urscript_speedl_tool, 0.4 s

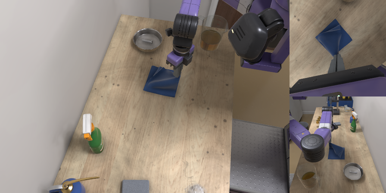R 128 826 614, 0 100 1, 69 -1 72, 2. Camera 950, -1 86 52, 100 1 0

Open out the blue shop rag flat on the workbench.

speedl(in_tool([-0.059, -0.113, -0.020, 0.01, -0.01, -0.69]), a=5)
rq_move(255)
